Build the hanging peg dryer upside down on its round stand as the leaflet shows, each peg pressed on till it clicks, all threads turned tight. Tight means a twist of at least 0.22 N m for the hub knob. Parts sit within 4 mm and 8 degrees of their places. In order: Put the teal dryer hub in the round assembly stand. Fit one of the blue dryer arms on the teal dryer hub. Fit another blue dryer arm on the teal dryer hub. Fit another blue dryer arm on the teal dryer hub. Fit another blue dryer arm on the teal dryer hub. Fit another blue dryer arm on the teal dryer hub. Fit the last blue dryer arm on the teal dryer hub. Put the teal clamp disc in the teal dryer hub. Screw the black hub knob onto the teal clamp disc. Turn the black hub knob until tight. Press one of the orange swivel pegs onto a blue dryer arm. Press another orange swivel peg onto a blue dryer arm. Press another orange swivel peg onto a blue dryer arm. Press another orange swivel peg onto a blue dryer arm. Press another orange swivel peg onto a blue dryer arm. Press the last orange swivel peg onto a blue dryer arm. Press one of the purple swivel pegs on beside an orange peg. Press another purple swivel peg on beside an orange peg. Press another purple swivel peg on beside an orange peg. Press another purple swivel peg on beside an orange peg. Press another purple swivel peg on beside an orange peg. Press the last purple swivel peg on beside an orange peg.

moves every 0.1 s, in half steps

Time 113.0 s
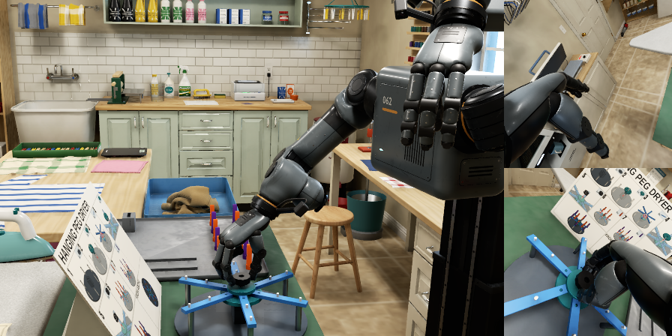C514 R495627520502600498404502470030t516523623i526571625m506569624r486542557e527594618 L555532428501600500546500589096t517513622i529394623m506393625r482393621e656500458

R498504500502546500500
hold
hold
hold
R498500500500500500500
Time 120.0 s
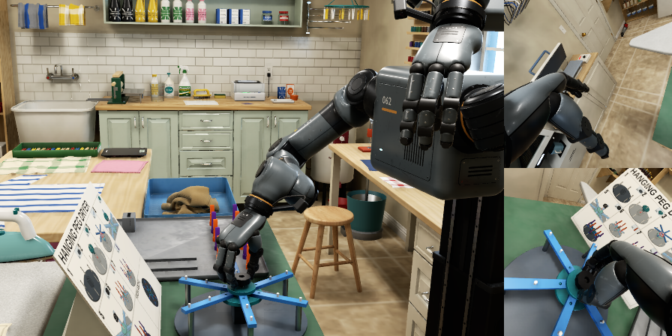C514 R495628520502600500416502445030t516523623i526570624m506567624r486542556e524589624 L555532429501600500546500589096t517513622i529394623m506393625r482393621e656500458

R500504498501596498500
R500504498502566500500
hold
hold
hold
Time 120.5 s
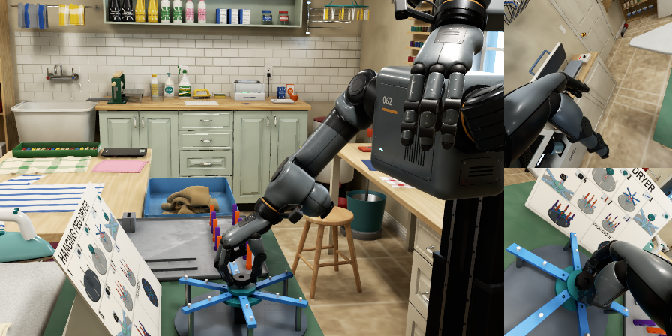C514 R495628520502600499401502489030t515522623i526570624m506567624r486542556e528597612 L555532428501600500546500589096t517513622i529394623m506393625r482393621e656500458

R498500500500500500500
hold
hold
hold
R500500500
hold
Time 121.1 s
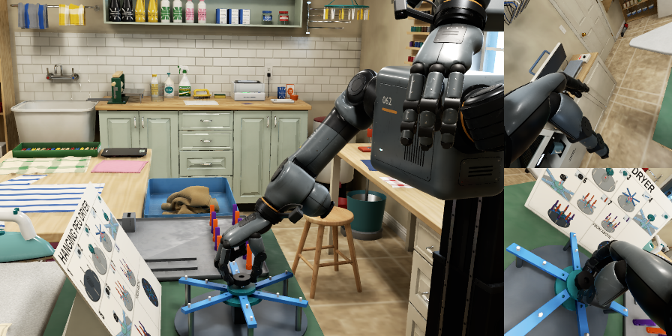C514 R495628520502600499401502489030t516522623i526570624m506567624r486542556e528597612 L555532428501600500546500589096t517513622i529394623m506393625r482393621e657500458

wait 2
R498502500t502512498i500494499m500496499
R498504499t501504500i500498500m500499500
Rt500499500i500501500m500501500
Rt500499500
R500502500t500499500i500502500m500502500
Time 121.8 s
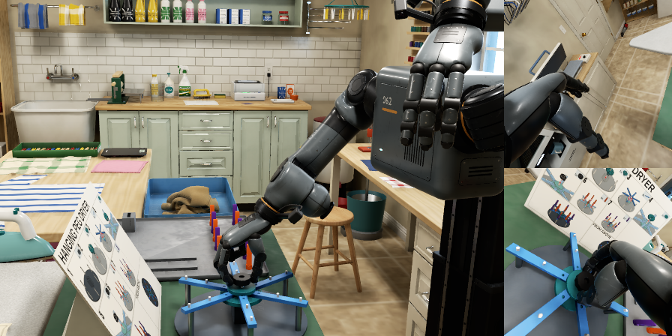C514 R495628520502600499401502489033t515520624i526571624m506568624r486542556e528597612 L555532429501600500546500589096t517513622i529394623m506393625r482393621e656500458

R502498500500494500500t500499500i500503500m500503500
R502496500500456502500t501496500i501505500m500507500r500500501
R500496500501412506500t501494500i501506500m500509500r500499505
R500496502501394504500t501496500r500497506e467432586
R500498502499390502500i500503500r500498507
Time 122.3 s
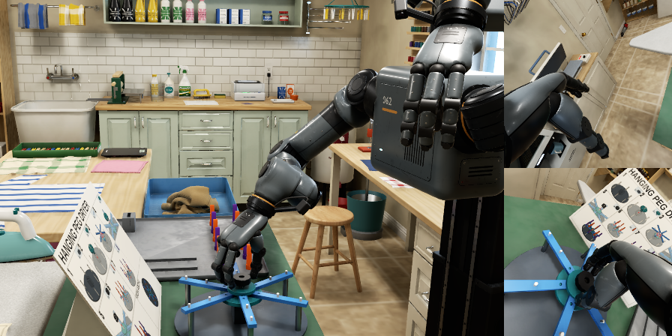C514 R495628520500600501427501432046t516515624i526577625m506577624r487540561e524588624 L555532429501600500546500589096t517513622i529394623m506393625r482393621e656500458

R500498500498390500500r500499505
R500498498498390499500r500501504
R500498498498398499500
R498498499498406499500r500500501
R498498499500408500500
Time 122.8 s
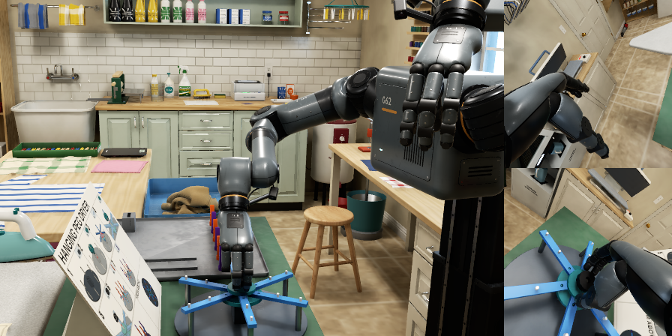C514 R495628520499600501514501401047t516514624i526578625m506578624r487540566e511566630 L555532428501600500546500589096t517513622i529394623m506393625r482393621e657500458

R498496500500406500500
R500496500500402498500
R501496498498394499500
R501498496500392498500
R501498498500390498500
